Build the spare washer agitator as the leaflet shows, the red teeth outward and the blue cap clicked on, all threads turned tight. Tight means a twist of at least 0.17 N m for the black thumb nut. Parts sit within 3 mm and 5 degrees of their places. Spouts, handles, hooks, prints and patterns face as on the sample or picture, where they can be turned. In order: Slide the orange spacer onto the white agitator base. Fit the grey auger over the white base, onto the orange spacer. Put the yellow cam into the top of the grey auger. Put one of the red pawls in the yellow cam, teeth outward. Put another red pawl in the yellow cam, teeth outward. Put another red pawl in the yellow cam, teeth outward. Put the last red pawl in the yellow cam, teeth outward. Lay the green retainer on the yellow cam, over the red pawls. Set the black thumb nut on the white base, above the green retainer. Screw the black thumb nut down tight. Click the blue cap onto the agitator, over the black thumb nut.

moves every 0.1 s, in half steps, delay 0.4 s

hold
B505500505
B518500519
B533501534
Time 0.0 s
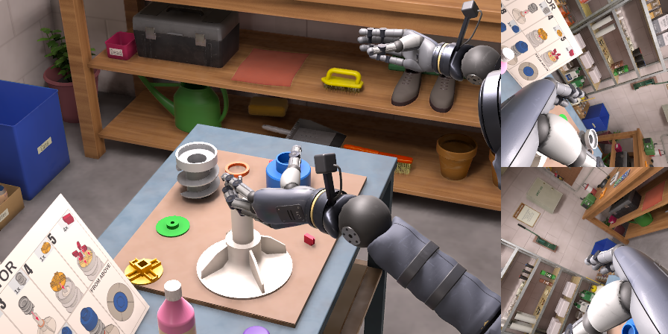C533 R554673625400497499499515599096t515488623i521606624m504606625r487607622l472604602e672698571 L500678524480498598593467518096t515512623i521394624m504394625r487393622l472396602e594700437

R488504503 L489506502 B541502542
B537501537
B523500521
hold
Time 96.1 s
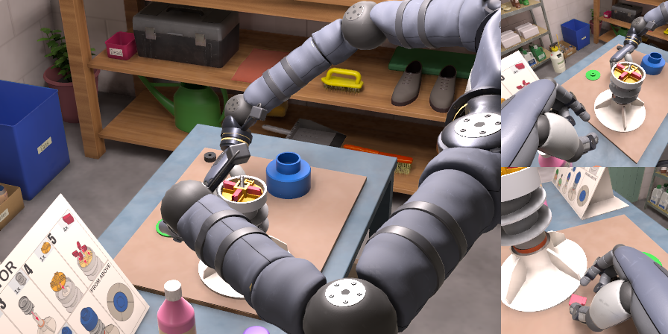C533 R487747587535576446416500445015t515526624i516568625m507543574r490540566l479539560e553667631 L483695505540583539569500427008t515470624i516436625m506457574r490460566l478461559e524649402

L502502483511466492500
L501502484511468494500
L501502488509470495500
L503500492507478496500
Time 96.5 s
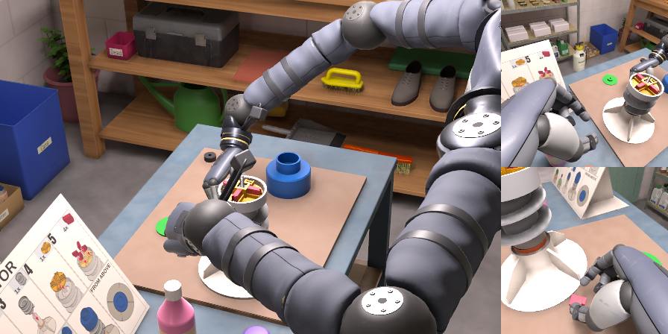C533 R487747587535576446416500445015t515526624i516568625m507543574r490540566l479539560e553667631 L482695501533577555585500448008t515470624i516436625m506457574r490460566l478461559e533647397

L502500495505486497500
hold
L500500500502498499500
hold
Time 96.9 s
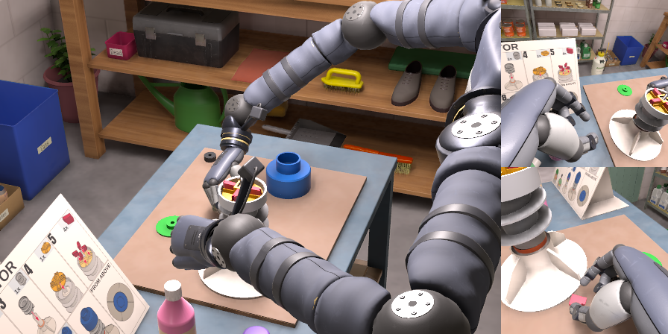C533 R487747587535576446416500445015t515526624i516568625m507543574r490540566l479539560e553667631 L482695499524572565594500465008t515470624i516436625m506457574r490460566l478461559e538645395

hold
R502506499
R504512498
R504518495
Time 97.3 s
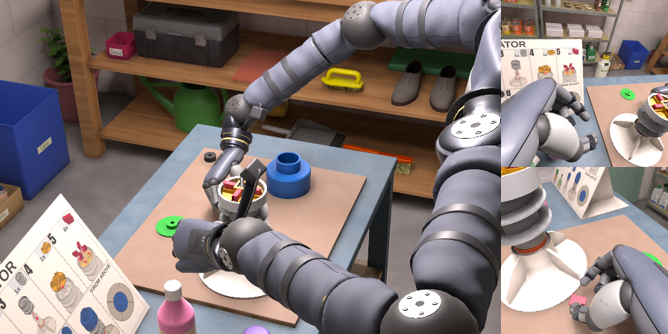C533 R487747587535576446416500445015t515526624i516568625m507543574r490540566l479539560e553667631 L482695499522570568595500469008t515470624i516436625m506457574r490460566l478461559e539645394

R503522494
R503522494
R503518496
R504514498
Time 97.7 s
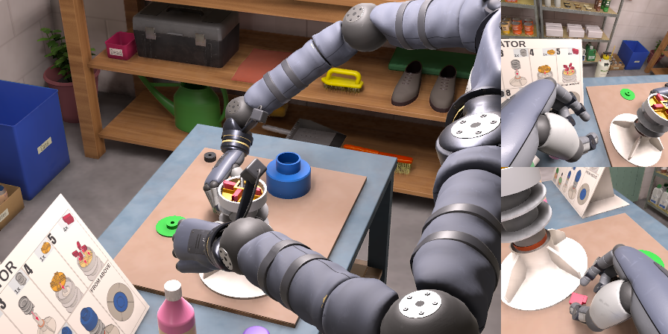C533 R488749587535577446416500445015t515526624i516568625m507543574r490540566l479539560e553668630 L482695499522570568595500469008t515470624i516436625m506457574r490460566l478461559e539645394

R502508499
hold
hold
Rt500504500i500496500
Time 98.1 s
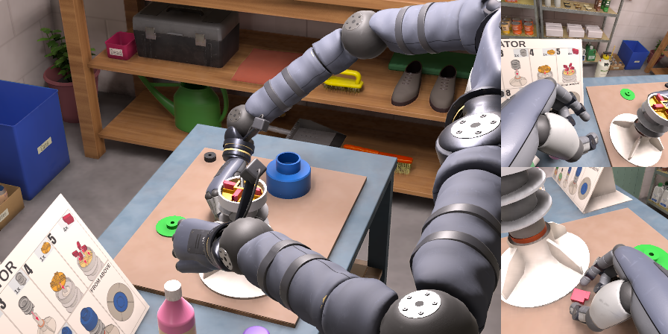C533 R489754586535576446416500445015t515526624i516568625m507543574r490540566l479539560e553671628 L482695499522570567595500469008t515470624i516436625m506457574r490460566l478461559e539645394

R502502499
Rt500505500i500495500
Rt499505500i500495500
Ri500495500
Rt499505500i500495500
Rt499506500i501494500
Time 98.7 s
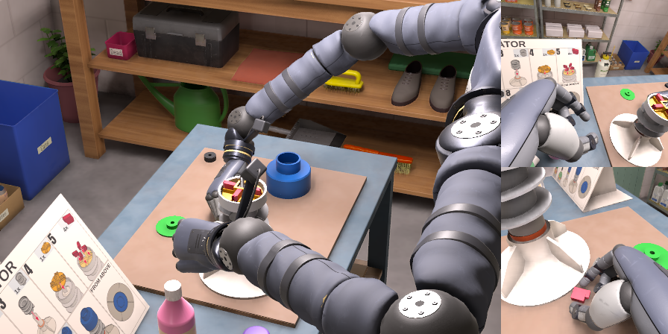C533 R489754586535576446416500445011t516528624i516565625m507543574r490540566l479539560e553671628 L482695499522570567595500469008t515470624i516436625m506457574r490460566l478461559e539645394

Rt499503499i500498499
R500504500t499507498i501494498m500500499r500500499l500500499
Rm500500497r500500497l501500497
Rt499508498i501493498
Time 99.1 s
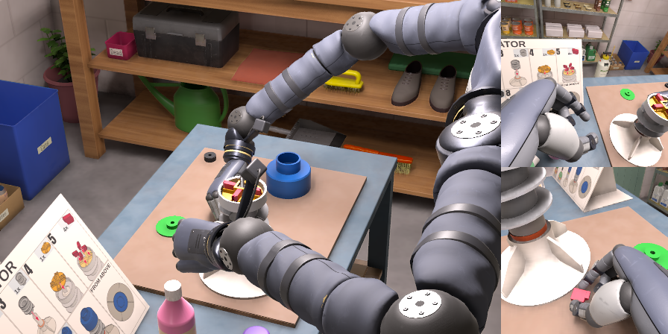C533 R489754586535576446416500445007t516530625i516561626m507543574r490540566l479539560e553671628 L482695499522570567595500469008t515470624i516436625m506457574r490460566l478461559e539645394

Rm500500497r500500497l501500497
Rm500500497r500500497
hold
Rm500500497r500501498l500501498
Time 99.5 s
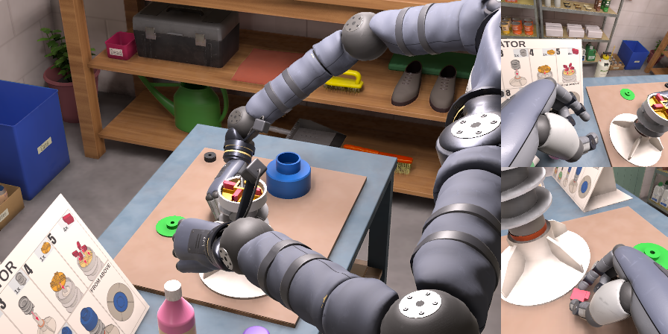C533 R489754586535576446416500445006t517530625i516559625m507543572r490540564l479539558e553671628 L482695499522570567595500469008t515470624i516436625m506457574r490460566l478461559e539645394

hold
R499502498
R499498498r499501499l500501499
R499494498
R500486500504498503500i501495499
R501480502507496505500t501507498i501496499l500500501
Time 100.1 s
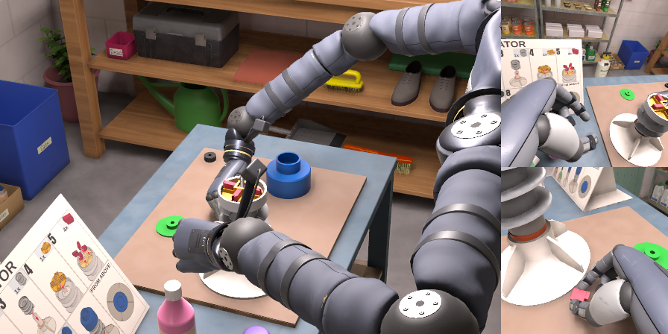C533 R489754586535576446416500445006t517530625i516559625m507544567r490541560l479540554e553671628 L482695499522570567595500469008t515470624i516436625m506457574r490460566l478461559e539645394

R500480504513492511500r500500501
R498484505519488515500m500500501
R497486508524484519500t501505499i501494498
R498488514526482520500
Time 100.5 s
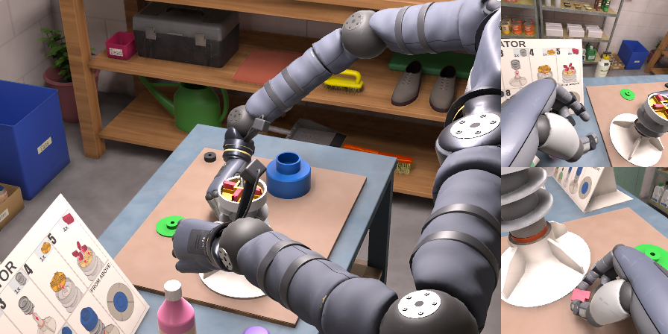C533 R489753586535577447417500445006t515531625i516559626m507544567r490542559l478541553e553670629 L482695499522570567595500469008t515470624i516436625m506457574r490460566l478461559e539645394

R498488522527482522500
R496490527526482523500
R496492531524482524500
R496494536524482524500
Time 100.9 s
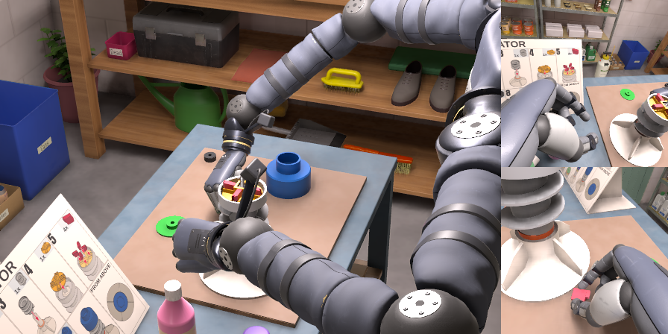C533 R488749587531587461422500438005t515531624i516560626m507544568r490542560l478541554e554662632 L482695499522570567595500469008t515470624i516436625m506457574r490460566l478461559e539645394

R495494539522482525500
R495496541521482527500
R496498545521484527500
R495498546521484527500
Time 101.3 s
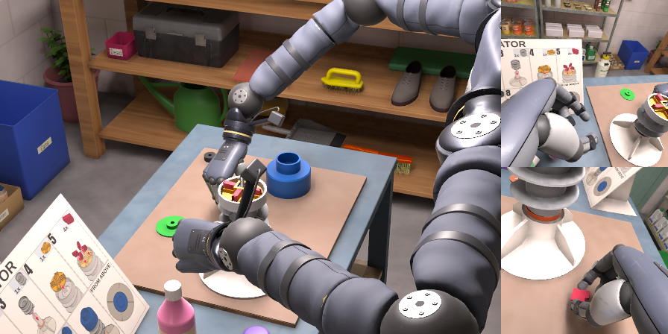C533 R487748594519596482431500428006t515531625i516559626m507544568r490542560l478541554e555655635 L482695499522570568595500469008t515470624i516436625m506457574r490460566l478461559e539645394

R495498546519482528500t502507499i500495499
R495500546518482529500
R497502547517482527500
R497504547516482530500
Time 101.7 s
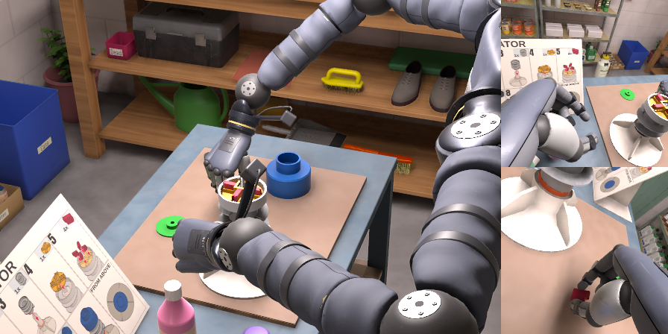C533 R485747604498600501442500419006t515531625i516559626m507544568r490542560l478541554e560651640 L482695499522570568595500469008t515470624i516436625m506457574r490460566l478461559e539645394

R498506544516482530500
R496506540514482531500
R496506536512482532500
R500510534512484532500t500505498
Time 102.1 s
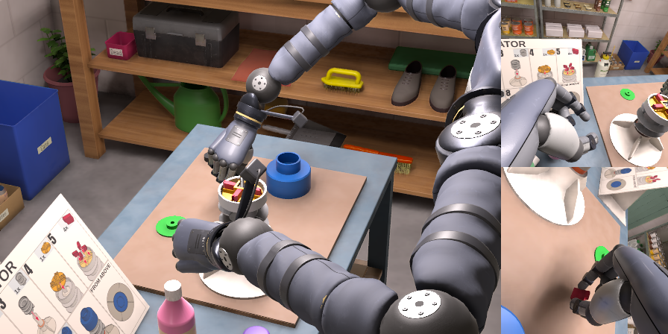C533 R483747615476596512453500412005t517532625i516560626m507544568r490542560l478541554e567654645 L482695499522570568595500469008t515470624i516436625m506457574r490460566l478461559e539645394

R500510530510484533500
R500510525510482533500
R501510520510482531500
R503510514509486529500
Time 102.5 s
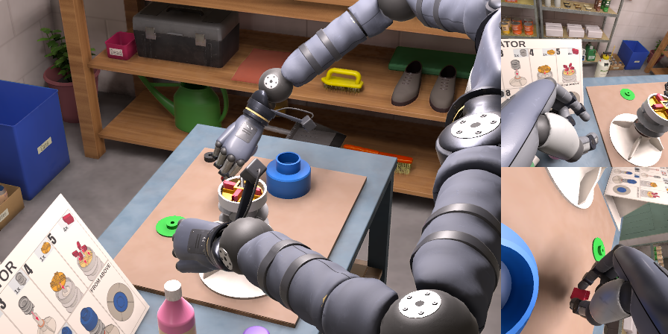C533 R482748622456588517464500407005t517532625i516560626m507544568r490542560l478541554e574661648 L482695499522570567595500469008t515470624i516436625m506457574r490460566l478461559e539645394

R502508508505490522500
R500506504503492514500
R500502500502496508500
hold
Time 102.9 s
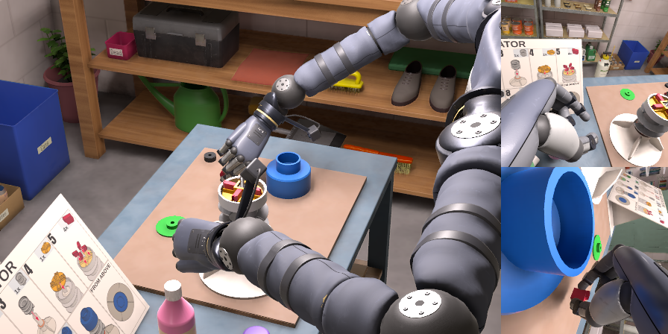C533 R481749628433572516477500403006t517531624i516560626m507544568r490542560l478541554e586675648 L482695499522570567595500469008t515470624i516436625m506457574r490460566l478461559e539645394

hold
hold
R500502500
R500504500
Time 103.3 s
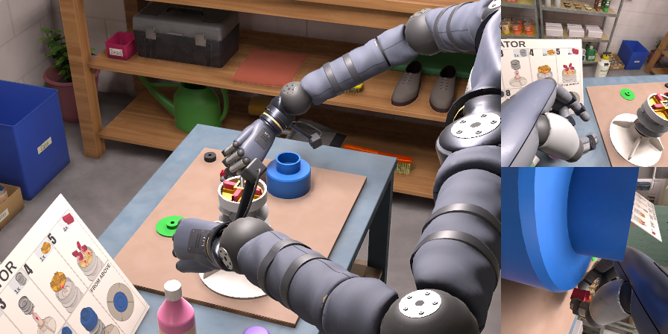C533 R481750629426565514481500402006t517531624i516560626m507544568r490542560l478541554e588679647 L482695499522570567595500469008t515470624i516436625m506457574r490460566l478461559e539645394

R500508500498500501500
R500510500496500502500
R500510500
R500508500
R500506500
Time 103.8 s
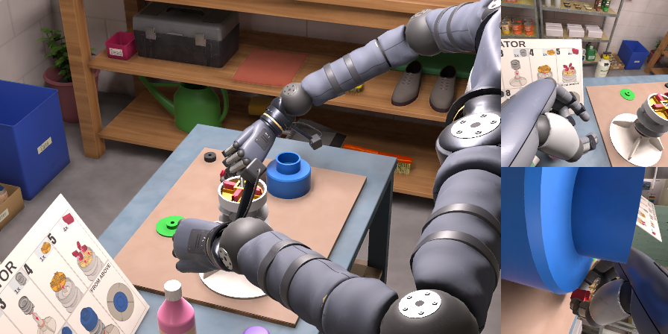C533 R481751629425565514481500402006t517531624i516560626m507544568r490542560l478541554e588679647 L482695499522570567595500469008t515470624i516436625m506457574r490460566l478461559e539645394

R500504500
hold
hold
hold
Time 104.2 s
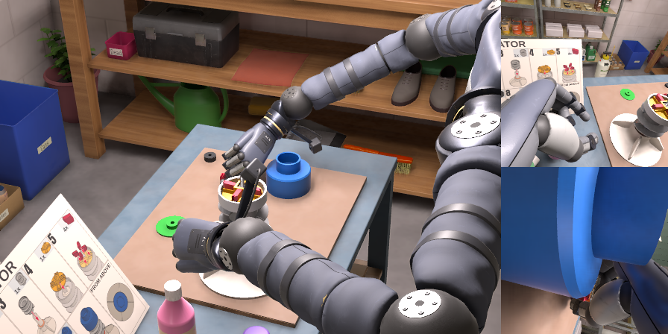C533 R481753629425565513481498402006t517531624i516560626m507544568r490542560l478541554e588681645 L482695499522570567595500469008t515470624i516436625m506457574r490460566l478461559e539645394

Rt500503499i501497499
Rt500501500i500500501
Rt500499500i500502500
Rt500497500i499503500
Rt500496500i499504499
